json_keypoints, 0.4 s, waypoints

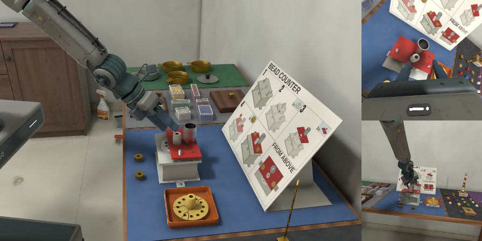R 677 -21 154, 67 10 -74, 59 -68 44, 56. Camera 799 -837 636, -9 87 -49, 99 12 2
{"arm": {"points": [597.0, -33.7, 242.4, 654.6, 4.4, 137.1, 699.6, -46.9, 170.6]}}

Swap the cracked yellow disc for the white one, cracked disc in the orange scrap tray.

{"arm": {"points": [585.3, -56.0, 242.7, 612.0, -47.7, 120.6, 674.9, -45.3, 155.8]}}
